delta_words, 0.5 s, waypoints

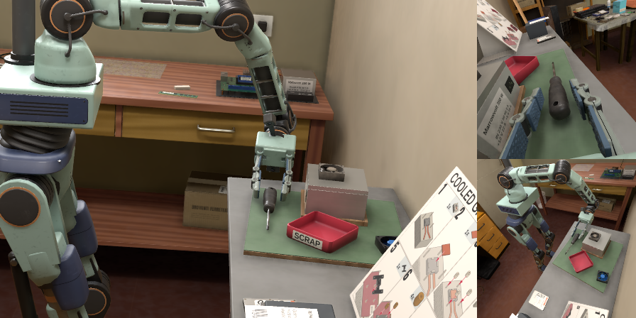R 128 666 1677, -8 31 -95, -100 -1 8, 48. Base. Camera 708, 3 34 94, 100 -8 0

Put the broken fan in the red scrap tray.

R right 15 up 91 tipaway 26 cw 17 tipright 9
